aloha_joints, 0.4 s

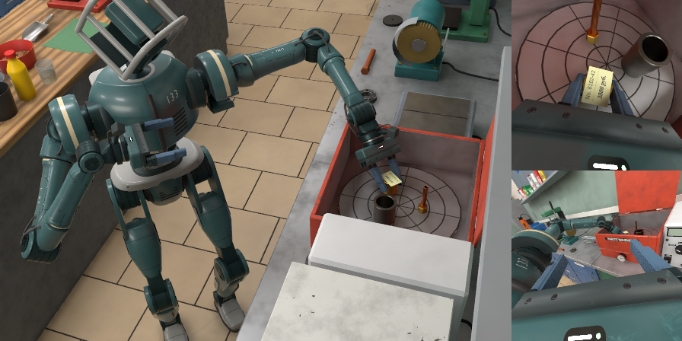R joints 46 32 -25 144 -94 54 9, 284 12 362, 8 99 -8, 99 -8 -7, 110. L joints 56 95 -68 102 -102 34 18, 488 530 120, 71 4 -70, 6 -100 1, 44. Torso joints 432. Camera 1398 -199 1254, -69 26 -68, 42 90 -8
[0.973, 1.658, -1.183, 1.774, -1.789, 0.587, 0.322, 0.40, 0.807, 0.564, -0.444, 2.510, -1.635, 0.950, 0.161, 1.00, 0.432]

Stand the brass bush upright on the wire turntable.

[0.972, 1.660, -1.183, 1.778, -1.793, 0.586, 0.327, 0.65, 0.808, 0.564, -0.443, 2.510, -1.634, 0.950, 0.162, 1.00, 0.432]
